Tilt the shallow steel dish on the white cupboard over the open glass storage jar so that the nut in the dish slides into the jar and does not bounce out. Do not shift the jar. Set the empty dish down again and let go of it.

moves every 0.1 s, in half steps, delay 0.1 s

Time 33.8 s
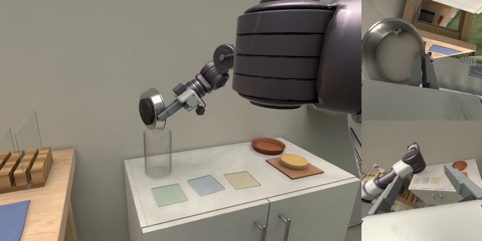C519 R617493369435527571576517563104e710506299 L483563428420556478527501404006e579511392

L508492504488500520500
L508492504488500518500
L508494504488500518500
L508494504488500518500
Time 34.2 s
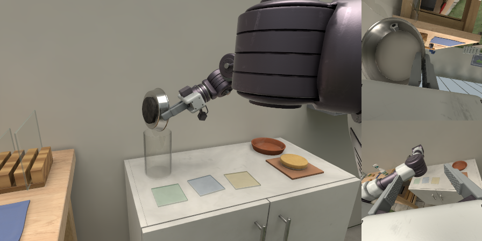C519 R617493369435527571576517563104e710506299 L484562430414543474527495404006e579515392

L508496504490500518500
L508494504492500516500
L504496502494500510500
hold
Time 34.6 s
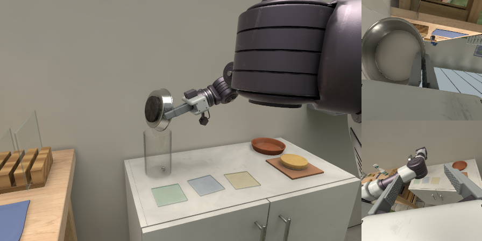C519 R617493369435527571576517563104e710506299 L486562431410531471528491404006e578520392

hold
hold
L500496496502500502500
L498498496502500500500
